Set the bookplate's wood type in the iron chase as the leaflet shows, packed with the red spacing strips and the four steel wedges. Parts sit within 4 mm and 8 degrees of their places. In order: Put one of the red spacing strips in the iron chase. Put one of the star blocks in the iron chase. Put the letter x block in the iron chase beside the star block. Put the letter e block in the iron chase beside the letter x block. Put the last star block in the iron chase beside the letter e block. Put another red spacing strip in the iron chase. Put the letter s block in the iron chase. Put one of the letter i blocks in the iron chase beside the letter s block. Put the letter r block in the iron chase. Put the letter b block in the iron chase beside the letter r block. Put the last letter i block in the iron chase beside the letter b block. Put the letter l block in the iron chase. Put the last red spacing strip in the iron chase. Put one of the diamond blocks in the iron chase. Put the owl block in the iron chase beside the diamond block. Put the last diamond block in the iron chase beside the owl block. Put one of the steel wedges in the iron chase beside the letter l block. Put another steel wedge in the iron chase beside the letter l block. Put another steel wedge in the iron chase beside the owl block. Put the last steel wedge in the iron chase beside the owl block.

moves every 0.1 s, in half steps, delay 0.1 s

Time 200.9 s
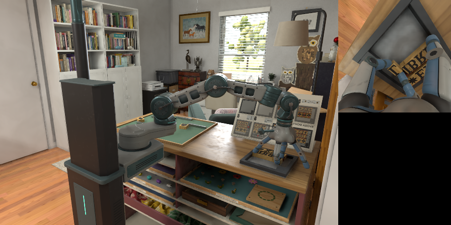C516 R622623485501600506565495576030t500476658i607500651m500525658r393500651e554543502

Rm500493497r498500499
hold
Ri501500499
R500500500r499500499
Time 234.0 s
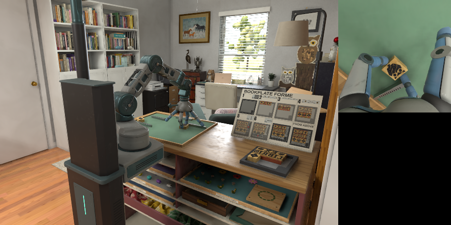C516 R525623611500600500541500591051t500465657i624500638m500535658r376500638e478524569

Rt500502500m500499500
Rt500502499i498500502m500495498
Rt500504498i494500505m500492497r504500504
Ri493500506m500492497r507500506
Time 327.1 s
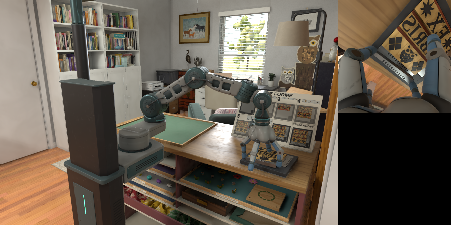C516 R600621481505600498576495435128t500427657i609500649m500574658r391500649e533536512

R500504500508500508500i501500499r499500499
R500504498i501500499
hold
hold
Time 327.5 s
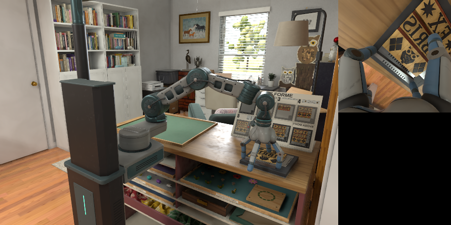C516 R600622481501600501576500435128t500427657i610500649m500574658r390500649e536537510

R500502500t500503501i501500500m500496500
Rt500503500
Rt500505500i513500490m500498499r487500490
Rm500498499
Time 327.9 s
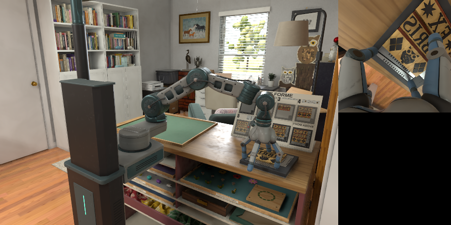C516 R600622481502600501576500435116t500432658i612500648m500567658r389500648e536537510

Rt500505500m500497499
Rt500505500m500496500
Rt500505500m500495500
Rt500505500m500495500r499500499
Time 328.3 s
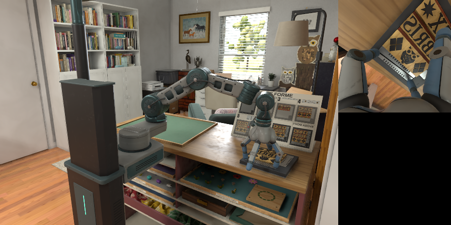C516 R599622481502600501576500435107t500437658i623500639m500564657r377500639e536537510

Rt500505500m500495500
Rt500500499m500495500
Rt500499500m500495500
Rm500495500
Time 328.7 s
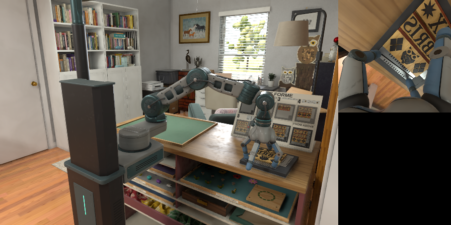C516 R599622481502600501576500435098t500441657i624500638m500558658r376500638e536537510

Rm500495500
Rm500495500
Rm500495500
Rm500495500
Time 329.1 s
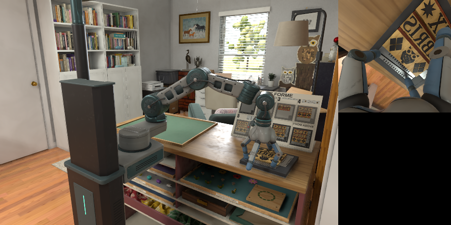C516 R600622481502600501576499435095t500440658i624500638m500554658r376500638e536537510

Rm500495500
Rm500495500
Rm500495500
Rm500495500
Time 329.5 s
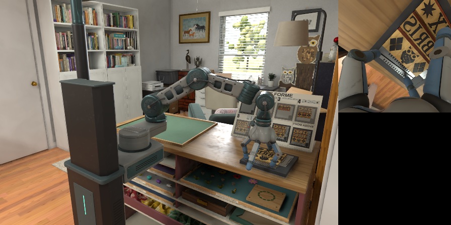C516 R600622481502600501576499435090t500440658i624500638m500549658r376500638e536537510

Rm500495500
Rm500494500
Rm500494500
Rm500494500
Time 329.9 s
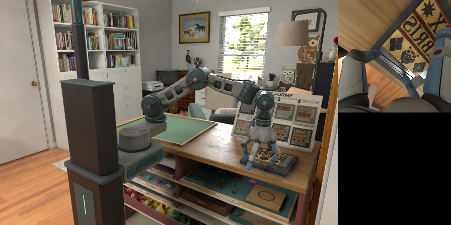C516 R600622481502600501576499435085t500440658i624500638m500543658r376500638e535537510

Rm500494500
Rm500494500
Rm500494500
Rm500494500
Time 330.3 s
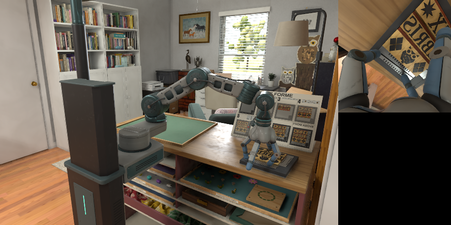C516 R600621481502600501576499435080t500440658i624500638m500538658r376500638e535537510

Rm500494500
Rm500494500
Rm500494500
Rm500494500
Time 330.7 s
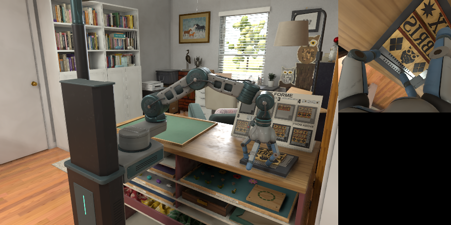C516 R600621481502600501576499435074t500440658i624500638m500532658r376500638e535537510

R500494500t500504500m500530499
R500478500t500492500m500544499
R500452498t500505500m500528498
R496428494498500502500t500493500m500517499
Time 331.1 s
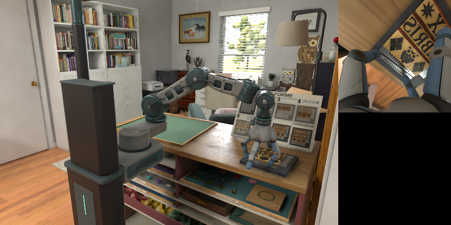C516 R599620481502600501576500435093t500440658i624500638m500552659r376500638e535536510

R489412483498500504500t500493500m500507500
R478404467t500479499m500517500
R470410456t500492500m500507500
R467430452t500486500m500515500
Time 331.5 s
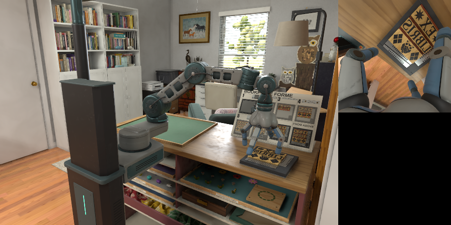C516 R597602477500600500576500435123t500429658i624500638m500571658r376500638e533529510

R472454460t500492500m500509500
R481474475t500484500m500516500
R491486485
hold
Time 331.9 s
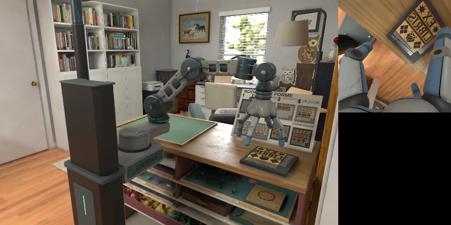C516 R591591469500600500576500435154t500413658i624500638m500586658r376500638e529525506

hold
hold
hold
hold
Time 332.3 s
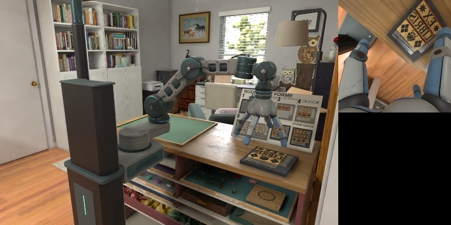C516 R591590468500600500576500435160t500406658i624500638m500593658r376500638e529525506

hold
hold
hold
hold
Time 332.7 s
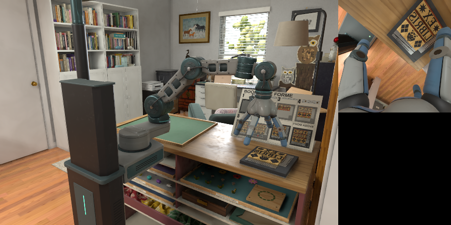C516 R591590468500600500576500435160t500406658i624500638m500593658r376500638e529525506

hold
hold
hold
hold
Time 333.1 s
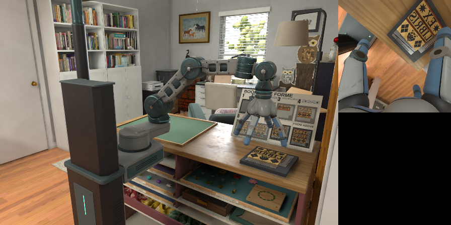C516 R591590468500600500576500435160t500406658i624500638m500593658r376500638e529525506

done
